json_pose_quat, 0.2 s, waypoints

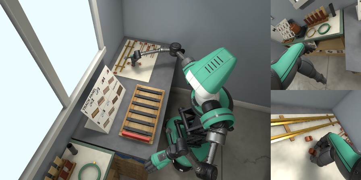R 515 -574 828, -2 3 -100, 15 -99 -4, 15, tips 15 26 124, 15 68 126, 6 43 74, -10 40 66, -22 39 60. L 515 386 1026, 1 -1 -100, -99 -17 -1, 96, tips 15 12 123, 21 -106 124, 4 -106 125, -13 -107 122, -28 -104 102. Base. Camera 662 646 2046, -8 -60 -80, -99 14 0
{"right": {"position": [0.515, -0.574, 0.828], "rotation": [0.017, -0.997, -0.074, 0.007], "gripper": 0.015, "thumb": [0.015, 0.026, 0.124], "index": [0.015, 0.068, 0.126], "middle": [0.006, 0.043, 0.074], "ring": [-0.010, 0.040, 0.066], "little": [-0.022, 0.039, 0.060]}, "left": {"position": [0.515, 0.386, 1.026], "rotation": [0.001, -0.765, 0.644, -0.006], "gripper": 0.096, "thumb": [0.015, 0.012, 0.123], "index": [0.021, -0.106, 0.124], "middle": [0.004, -0.106, 0.125], "ring": [-0.013, -0.107, 0.122], "little": [-0.028, -0.104, 0.102]}, "base": [0.000, 0.000, 0.000]}

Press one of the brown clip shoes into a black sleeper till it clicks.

{"right": {"gripper": 0.014, "thumb": [0.015, 0.027, 0.124], "index": [0.015, 0.066, 0.126], "middle": [0.006, 0.044, 0.074], "ring": [-0.010, 0.041, 0.066], "little": [-0.021, 0.039, 0.060]}}
